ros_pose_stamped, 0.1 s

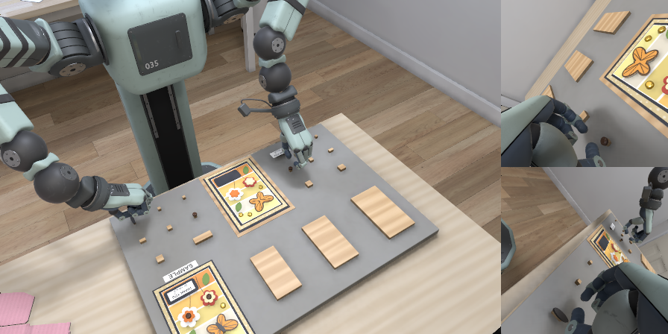R 432 -224 846, 0 1 -100, 2 100 1, 4, tips 14 27 90, 15 52 91, 5 36 62, -8 34 56. L 489 142 846, -1 0 -100, -100 0 1, 8, tips 15 -25 90, 15 -54 92, 6 -36 63, -8 -34 56. Base. Camera 1006 -243 1516, -61 32 -73, 51 86 -5
right_pose: {position: {x: 0.4319, y: -0.2237, z: 0.8461}, orientation: {x: -0.010, y: -1.000, z: -0.003, w: 0.001}}
right_gripper: {position: 0.0041}
right_thumb: {thumb_x: 0.0144, thumb_y: 0.0273, thumb_z: 0.0904}
right_index: {index_x: 0.0151, index_y: 0.0519, index_z: 0.0913}
right_middle: {middle_x: 0.0050, middle_y: 0.0362, middle_z: 0.0617}
right_ring: {ring_x: -0.0082, ring_y: 0.0336, ring_z: 0.0556}
left_pose: {position: {x: 0.4891, y: 0.1416, z: 0.8464}, orientation: {x: 0.706, y: -0.709, z: -0.001, w: 0.003}}
left_gripper: {position: 0.0078}
left_thumb: {thumb_x: 0.0146, thumb_y: -0.0248, thumb_z: 0.0904}
left_index: {index_x: 0.0148, index_y: -0.0540, index_z: 0.0918}
left_middle: {middle_x: 0.0056, middle_y: -0.0364, middle_z: 0.0626}
left_ring: {ring_x: -0.0082, ring_y: -0.0337, ring_z: 0.0560}
base: {forward: 0.0000, left: 0.0000, turn_left: 0.000}

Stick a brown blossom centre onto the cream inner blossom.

right_pose: {position: {x: 0.4311, y: -0.2314, z: 0.8459}, orientation: {x: -0.012, y: -1.000, z: -0.003, w: 0.002}}
right_gripper: {position: 0.0051}
right_thumb: {thumb_x: 0.0144, thumb_y: 0.0265, thumb_z: 0.0904}
right_index: {index_x: 0.0150, index_y: 0.0528, index_z: 0.0913}
right_middle: {middle_x: 0.0055, middle_y: 0.0362, middle_z: 0.0626}
right_ring: {ring_x: -0.0082, ring_y: 0.0337, ring_z: 0.0554}
left_pose: {position: {x: 0.4894, y: 0.1419, z: 0.8462}, orientation: {x: 0.706, y: -0.709, z: -0.001, w: 0.003}}
left_gripper: {position: 0.0075}
left_thumb: {thumb_x: 0.0145, thumb_y: -0.0242, thumb_z: 0.0903}
left_index: {index_x: 0.0141, index_y: -0.0537, index_z: 0.0911}
left_middle: {middle_x: 0.0051, middle_y: -0.0365, middle_z: 0.0624}
left_ring: {ring_x: -0.0082, ring_y: -0.0341, ring_z: 0.0558}
base: {forward: 0.0001, left: -0.0001, turn_left: 0.000}
